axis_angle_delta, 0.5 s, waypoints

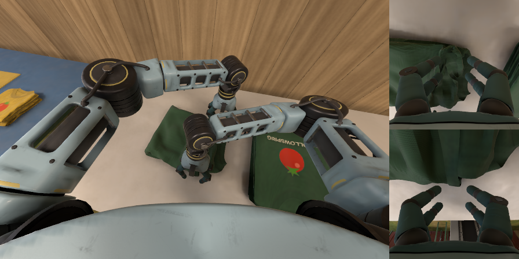R 234 1 59, -20 5 -98, -26 -97 0, 44, tips 19 -30 131, 19 30 131, -19 31 131, -19 -31 131. L 465 -111 86, 0 0 -100, -26 -97 0, 46, tips 19 31 131, 19 -31 131, -19 -31 131, -19 31 131. Base. Head 0 58. Camera 123 -1 539, 53 0 -85, 0 -100 0

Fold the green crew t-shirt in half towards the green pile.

right position: -0.1 0.3 -3.8; rotation: -0.20 0.02 -0.98 12.4; gripper: 4.5; thumb: 0.0 0.0 0.0; index: 0.0 0.0 0.1; middle: 0.0 0.0 0.0; ring: 0.0 -0.1 -0.1
left position: 0.0 0.0 0.0; gripper: 4.5; thumb: 0.0 0.0 0.0; index: 0.0 0.0 0.0; middle: 0.0 0.0 0.0; ring: 0.0 0.0 0.0
base: 0.0 0.0 0.0
head: 0.0 -0.1
